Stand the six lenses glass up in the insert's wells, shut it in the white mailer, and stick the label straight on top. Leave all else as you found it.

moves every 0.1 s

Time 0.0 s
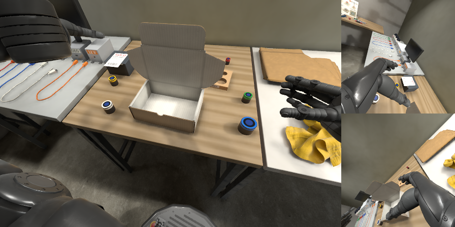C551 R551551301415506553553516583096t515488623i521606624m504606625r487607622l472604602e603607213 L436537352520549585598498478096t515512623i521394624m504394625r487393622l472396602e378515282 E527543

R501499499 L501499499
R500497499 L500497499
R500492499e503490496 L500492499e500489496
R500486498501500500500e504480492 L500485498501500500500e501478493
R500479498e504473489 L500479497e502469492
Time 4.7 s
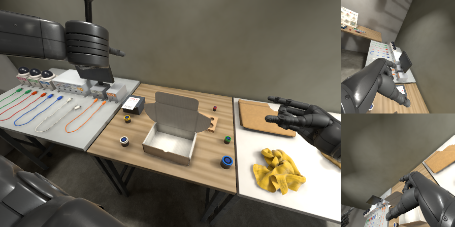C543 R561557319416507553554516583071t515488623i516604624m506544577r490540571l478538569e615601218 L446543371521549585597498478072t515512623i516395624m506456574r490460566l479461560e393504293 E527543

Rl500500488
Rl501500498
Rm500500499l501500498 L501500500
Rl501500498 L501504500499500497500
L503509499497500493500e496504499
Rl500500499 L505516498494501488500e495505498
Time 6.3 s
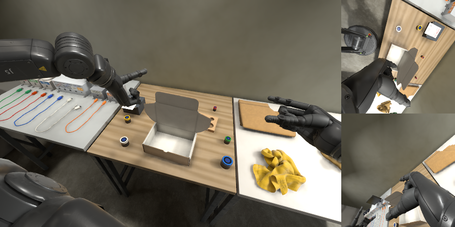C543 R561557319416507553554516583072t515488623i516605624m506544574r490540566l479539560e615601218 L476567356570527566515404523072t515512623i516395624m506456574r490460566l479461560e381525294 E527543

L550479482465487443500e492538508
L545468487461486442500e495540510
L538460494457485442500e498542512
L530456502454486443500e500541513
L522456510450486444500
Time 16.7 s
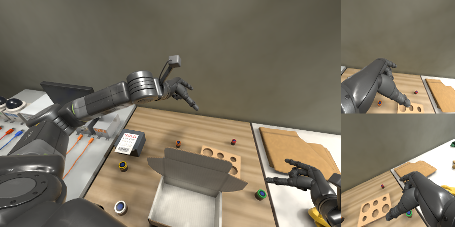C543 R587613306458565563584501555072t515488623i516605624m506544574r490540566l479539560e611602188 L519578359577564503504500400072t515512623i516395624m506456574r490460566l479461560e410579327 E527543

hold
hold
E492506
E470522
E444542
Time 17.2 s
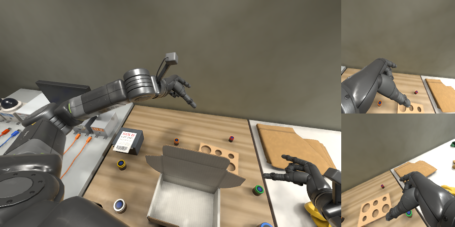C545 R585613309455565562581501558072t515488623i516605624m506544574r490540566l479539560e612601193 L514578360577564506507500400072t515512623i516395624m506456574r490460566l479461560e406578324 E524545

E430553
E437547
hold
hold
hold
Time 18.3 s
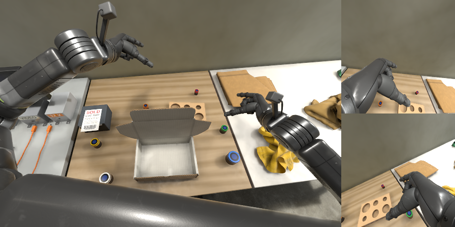C557 R558611336439565545560501580068t515490624i516603625m506544574r490540566l479539560e618598231 L475576363571564529536501407068t515510624i516397625m506456574r490460566l479461560e383575297 E508557

R490517529499494498500t500511501i500489501 L475524499505495502500t500489501i500511501
R488522537499493497500t500513500i500487500 L469531497506494503500t500487500i500513500
R486526543499491497500t500512500i500487500 L464537494506493504500t500488500i500513500
R485528545499491497500t500513500i500487500 L464540490506493504500t500495500i500502500
R485528547499491497500t500514500i500487500 L466542484505492503500t500486500i500514500m500500499r500500499l500500499
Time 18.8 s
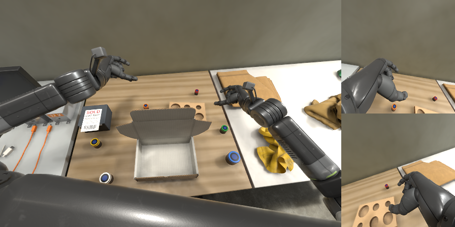C557 R553622354437569536549500587041t515508624i516584625m506544574r490540566l479539560e611604248 L460592361564564542545512412044t515494624i516414625m506456574r490460566l479461560e373574280 E508557

R485528547499490497500t500513500i500488500 L468542480505492503500t500497500i500503500m500500501l501500500
R485528547499490497500t500503500i500497500 L471540475504492503500t500490500i500510500m500500499e487487473
R485528547499491497500t501516497i501484497m500500498r500500498l500500498 L474540471503493503500t500501500i500497500m500500501
R486528546499491497500t500501500i500498500m500499500r500500499l501500500 L477538466502493503500
R487526542499492498500t499502500m500500501r500500501 L480536462500493503500
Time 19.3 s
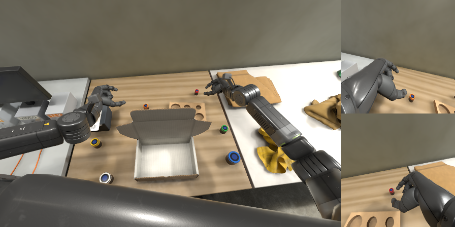C557 R544637377435573523533500594015t516525623i516567624m506544573r490540565l479539559e600603271 L445613348555564554556520419035t515487625i516418625m506456574r490460566l479461560e366569266 E508557

R490521534499493498500t500508499i500492499m500500499r500501500l501500500 L483534458499493502500t500502500
R493515525500495498500t500499501i499502501m500500501r500500501l500500501e482489528 L485531455498493502500
R497507513 L488528453497494502500
R500502505i499507501m500500501 L490526450496495502500
R501500500500500500500 L492522448495495501500
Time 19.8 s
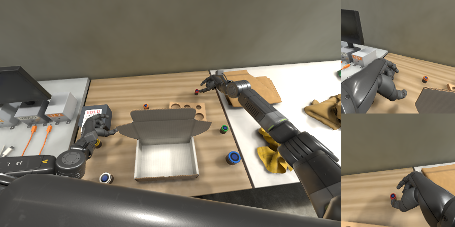C557 R541644389435574517526500597021t515522625i515572626m506543574r490540566l479539560e592599283 L436631322545569557565518426037t515489625i516417625m506456575r490460566l479461560e365568259 E508557

L493520447494496501500
R501499499 L494517447493496501500
L495515446492497501500
L496512446491497501500
L496510446490497501500
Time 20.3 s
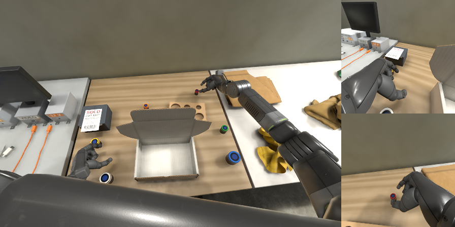C557 R541644389435574517526500597022t515521625i515572625m506544574r490540567l479539560e592599283 L433639294541577549569510428037t515489625i516417625m506456575r490460566l479461560e364567253 E508557

L496506447490498501500
L496504450490498501500
L497503461492499501500
L498502471494499500500
L499501484496500500500
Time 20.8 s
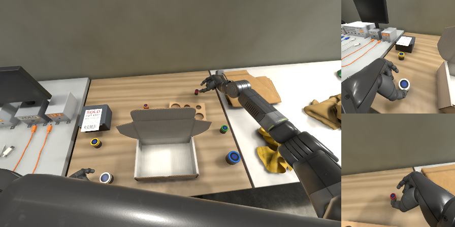C557 R541644389435574517526500597022t515521625i515572625m506544574r490540567l479539560e592599283 L430641273539583539571500430037t515489625i516417625m506456575r490460566l479461560e364566249 E508557

hold
hold
hold
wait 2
R502500500
hold
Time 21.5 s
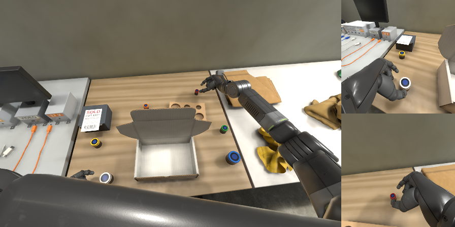C557 R541644389435574517526500597022t515521625i515572625m506544574r490540567l479539560e592599283 L430642273539584538571500429037t515489625i516417625m506456575r490460566l479461560e363566249 E508557

hold
hold
L504507504t500495500i500505500
L507515507m500500499e504516497
L507519507t500498500i500502500
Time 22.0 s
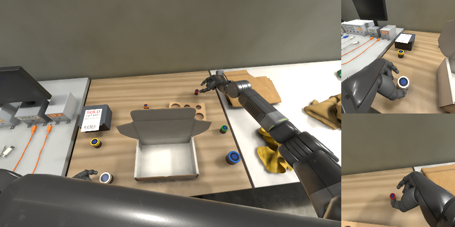C557 R541644389435574517526500597022t515521625i515572625m506544574r490540567l479539560e592599283 L432646274539584539571500429031t515485625i516421625m506456574r490460566l479461560e364569248 E508557

L506517506t500496500i500504500
L505512504i500505500
L503506502t500496500m500500501
L502502501t500496500i500505500
Lt500496500i500505500
Lt500499500i500501500
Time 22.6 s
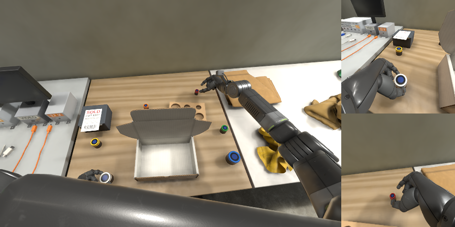C557 R541644389435574517526500597022t515521625i515572625m506544574r490540567l479539560e592599283 L433650276539584538571500429025t515482625i516426626m506456574r490460566l479461560e366574246 E508557

Lt500495499i500504499m500500499l500500499
Lt500491498i500509498m500500497r500500497l500500498
Lt501488498i501511498l500500497
Lm500500497r500500497
Lt501488498i501512498m500500497r500500497l501499497
Lm500500497r500500497
Lm500500497l501499498
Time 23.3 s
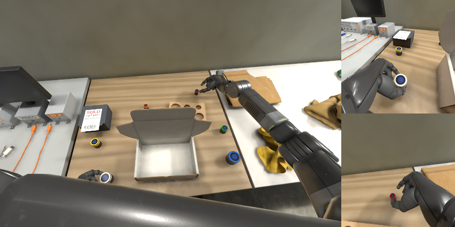C557 R541644389435574517526500597022t515521625i515572625m506544574r490540567l479539560e592599283 L433650276539584538571500429023t515480624i515428625m506456569r490460561l479460555e366574246 E508557

L501500501m500500497r500499497l500500498
hold
Lm500500497r500499497l500500498
L501495500
L501487500t500488498m500500497r500499498l500499498
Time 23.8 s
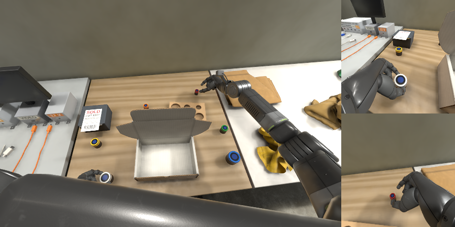C557 R541644389435574517526500597022t515521625i515572625m506544574r490540567l479539560e592599283 L433649276539584538571500429023t515480624i515428625m506456565r490459557l479460552e366574246 E508557

L503484507500502500500
L506488518501505499500
L510494531501509499500m500499499r499498499l500499499
L513497542501512499500
L516498549502514499500
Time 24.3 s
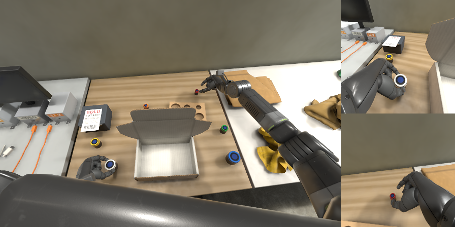C557 R541644389435574517526500597022t515521625i515572625m506544574r490540567l479539560e592599283 L438646290545583534560500420024t514480624i515428625m506455563r490457556l478458550e364569252 E508557

L516497552502515498500
L517496554502516499500
L517495553501516499500
L519494553501516499500
L520493552502516500500
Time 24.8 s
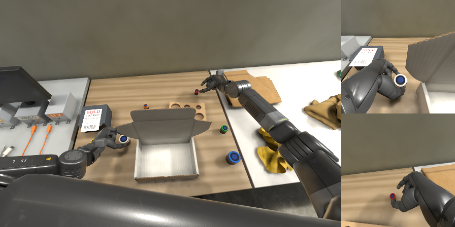C557 R541644389435574517526500597022t515521625i515572625m506544574r490540567l479539560e592599283 L447645314554581522538500407024t514480624i515428625m506455563r490457556l478458550e365568259 E508557

L522492551502517500500
L524492550501518500500e509514524
L527491548501518500500e512514530
L531492546502519500500e516515535
L535492541501519501500e519511540
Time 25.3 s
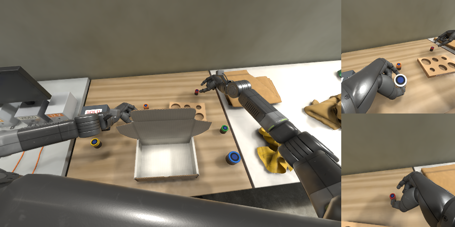C557 R541644389435574517526500597022t515521625i515572625m506544574r490540567l479539560e592599283 L462641341559581504503503400024t514480624i515428625m506455563r490457556l478458550e371576272 E508557

L537492536501519501500e522506545
L542492532501519501500e525500549
L544493527501519501500e528496549
L548493522501519502500e533493549
L552495516501518502500e537490548
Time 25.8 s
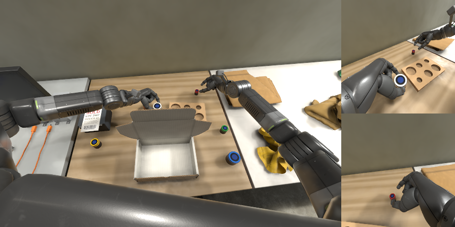C557 R541644388435574517526500597022t515521625i515572625m506544574r490540567l479539560e592599282 L484639355555582485469504405024t514480624i515428625m506455563r490457556l478458550e384576296 E508557

L555497509500518502500e541489546
L556498504500517502500e545491542
L556499500500516502500
R500498499 L556500496500515502500
L555502491499514501500
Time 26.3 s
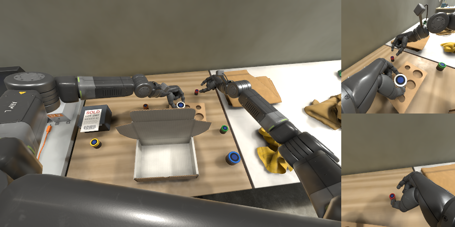C557 R541644388435574517526500597022t515521625i515572625m506544574r490540567l479539560e592599282 L510639355547583471445502417024t514480624i515428625m506455563r490457556l478458550e407573316 E508557

L553503488499513501500
L548503488500511501500e544507513
L542503488500509501500
L529506491500507501500
L516512494
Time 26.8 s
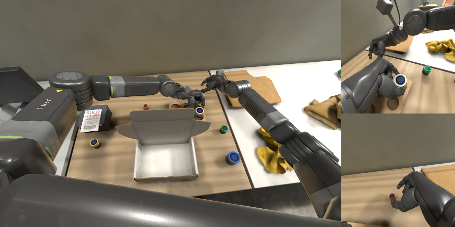C557 R541644388435574517526500597022t515521625i515572625m506544574r490540567l479539560e591599282 L533643349538584461429499429024t514480624i515428625m506455563r490457556l478458550e428577322 E508557

L505512497
hold
hold
hold
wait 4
L499498498
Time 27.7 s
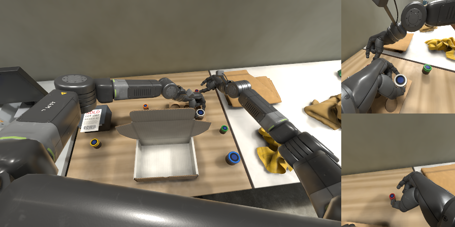C557 R541644388435574517526500597022t515521625i515572625m506544574r490540567l479539560e592599282 L534645349538584461429499429024t514480624i515428625m506455563r490457556l478458550e430579321 E508557

hold
L499498499
hold
hold
R495507500t500505500i500495500 L499501500
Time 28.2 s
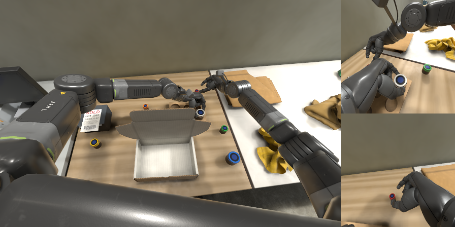C557 R541645388435574517526500597021t515521625i515572625m506544574r490540567l479539560e592599282 L534645349538584461429499429024t514480624i515428625m506455563r490457556l478458550e430579321 E508557

R490515501t500507499i500495499m500500499r500500499l500500499 L499503501
R487519501t500504500i500498500m499500500 L499505500
R489515502t500503499i500498500m499500500 L499506499
R493510501t500506499i501495499m500500499r500500499l500500499 L500506499
R496505500t500504500i500496500m500500501r500500501l500500501 L500506499
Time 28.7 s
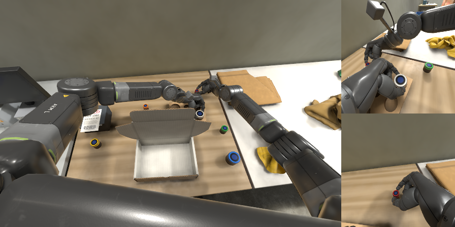C557 R536652389435574517526500597010t515530624i516566625m506543573r490540565l478539559e586601284 L534649349538584461429499429024t514480624i515428625m506455563r490457556l478458550e431582320 E508557

Rt500503500i500496500r500500501l500500501
Rt500498500i500502500m500500501
Rt500502499i500497499m500500499r500500499l501500499
Rt501507498i501493498m500500497r500500497l501500497
Rt501511497i501489497
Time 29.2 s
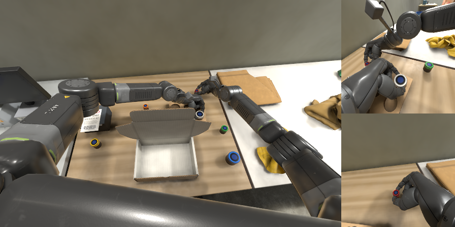C557 R536653390435574517526500597008t515531624i516564625m506543572r490540564l479539558e585601284 L534649349538584461429499429024t514480624i515428625m506455563r490457556l478458550e431582320 E508557

Ri501491498m500500497r500500497l501500497
Rm500500497r500500497l501500497
R498498498m500500497r500500497
Rm500500497r500500497l500500498
R499498498m500500497r500500497l500500498
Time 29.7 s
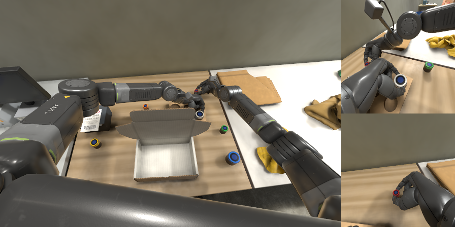C557 R536653389435574517526500597007t516532623i516564625m506543568r490540560l479539554e585601284 L534649349538584461429499429024t514480624i515428625m506455563r490457556l478458550e431582320 E508557

hold
Rm500500497r500501498l500501498 L500499499
hold
R500499499m500500497r500501498 Lt501494499i501506499
R501499500 Lt499500500i500500501
R501499500i501491498m500501498r499501499l500501499 L501498499t500501500i500499500
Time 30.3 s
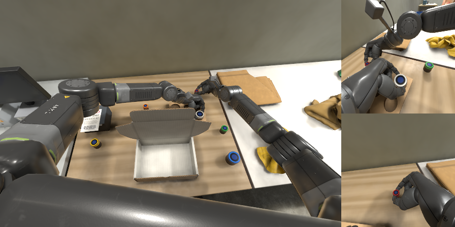C557 R536653389435574517526500597007t516532623i516564625m506544563r491541557l479540552e585601284 L534649349538584461430499429025t514481624i515426626m506455563r490457556l478458550e431582320 E508557

L501497499t500502500i500498500
L500493499t500502500i500498499
Rt500510498m500501500r500502499l500501499 L498487499t500502500i500497500
L495477500t500499500i500501500e492485505
L492466502499499499500t501498500i500501500m500501505r500501502l500501501e486479506
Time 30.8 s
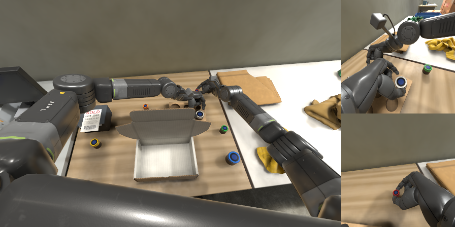C557 R536653389435574517526500597008t515532624i515564625m506545563r490543556l478542551e585601284 L533643350538584462430500429028t514483624i515425625m506455563r490457556l478458550e429579321 E508557

R499494499 L484459504498497497500m500502507r500502506l501502505e477478503
R499485498 L475458505496495496500m500501509r500501505l500502504e469480499
R493480494500498500500 L465464508496494496500m500500506r501503505l501502506
R484483486499494501500 L457477509496493496500m500499504r501502504
R475486477498489501500 L452490511497493496500l501500504
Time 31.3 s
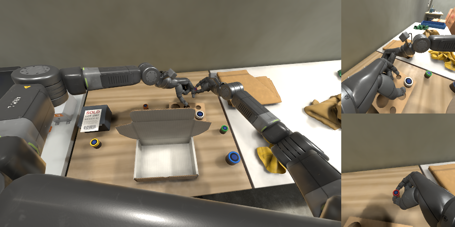C557 R533647387434574514522501597007t515532624i515564625m506545563r490543556l478542551e588600283 L519626354547579461436500423026t515482624i515425625m506457572r490461563l478461557e413570320 E508557

R468487469498484501500i502490497 L450503511497493497500m500500502r500500502l500500502
R464488462499482501500 L449512511497494498500
R464490458499482501500 L450517510498494498500r499499501l500500501e473511479
R465493455500482501500e508501493 L451519510499494498500e476511479
R468495454501483500500 L453520509499494498500r500499501e480513479
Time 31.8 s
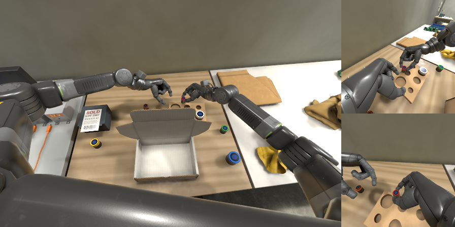C557 R514642365433574491490502599008t515532624i516564625m506545563r490543556l478542551e592601280 L492633361555575464447499415026t515482624i515425625m506457574r490460565l478461560e397575309 E508557

R472499455502485500500 L452521509499494499500e482513479
R477502459502488500500 L452520508500494499500r500500501e483511479
R485507470501492500500 L452517507500495499500
R491512483501496500500 L454514506500495500500
R497512493500498500500 L460510505500496500500
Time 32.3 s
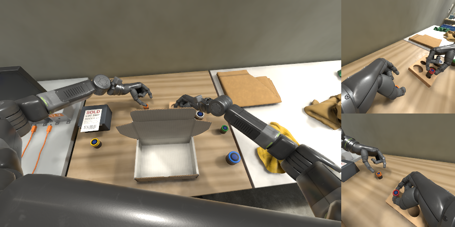C557 R505645350435574483475500597008t515532624i516564625m506545563r490543556l478542551e594604275 L467643365560574470455499411026t515482624i515425625m506457574r490460566l478461560e388580298 E508557

R499506497 L470506504501496500500
R501501499 L481503502
L492500500
hold
Rt502509497
